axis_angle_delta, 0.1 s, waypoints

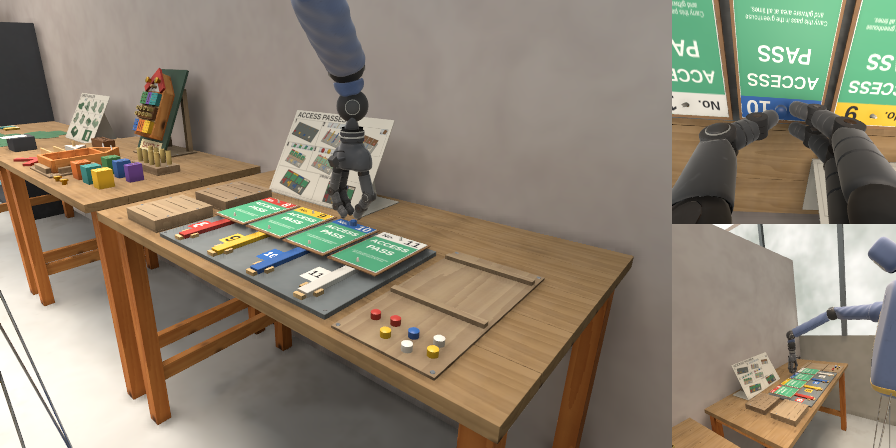R 907 -273 59, 0 0 -100, -8 100 0, 13, tips 0 -19 177, 15 16 178, -15 18 178. Base. Camera 111 -1090 444, 63 70 -35, 74 -67 -1

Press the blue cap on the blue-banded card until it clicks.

position: 0.0 1.4 0.0; rotation: 0.66 0.74 -0.12 0.2; gripper: 1.5; thumb: 0.0 0.0 0.0; index: 0.0 0.1 0.0; middle: 0.0 0.0 0.0
base: 0.0 0.0 0.0
